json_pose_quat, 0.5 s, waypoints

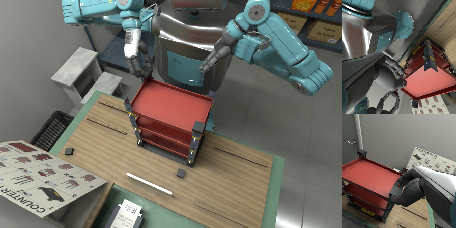R 400 -65 1232, 2 41 -91, 100 -3 1, 27, tips 15 27 124, 24 68 125, 7 69 125. L 341 132 1260, 79 -41 -46, 58 27 77, 16, tips 15 -31 125, 24 -62 125, 6 -62 125. Base. Camera 834 218 1785, -46 -20 -86, -39 92 -1
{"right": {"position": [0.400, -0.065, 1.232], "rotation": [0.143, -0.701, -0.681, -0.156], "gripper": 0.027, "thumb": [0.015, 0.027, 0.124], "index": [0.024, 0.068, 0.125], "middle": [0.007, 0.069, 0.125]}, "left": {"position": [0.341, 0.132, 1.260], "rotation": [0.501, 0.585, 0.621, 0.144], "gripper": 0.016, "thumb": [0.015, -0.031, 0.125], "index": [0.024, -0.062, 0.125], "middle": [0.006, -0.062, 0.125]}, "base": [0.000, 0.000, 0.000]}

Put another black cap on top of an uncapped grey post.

{"right": {"position": [0.400, -0.065, 1.221], "rotation": [0.149, -0.695, -0.685, -0.158], "gripper": 0.012, "thumb": [0.016, 0.042, 0.120], "index": [0.023, 0.060, 0.123], "middle": [0.007, 0.064, 0.124]}, "left": {"position": [0.341, 0.132, 1.259], "rotation": [0.500, 0.587, 0.621, 0.145], "thumb": [0.015, -0.030, 0.124], "middle": [0.006, -0.063, 0.125]}}
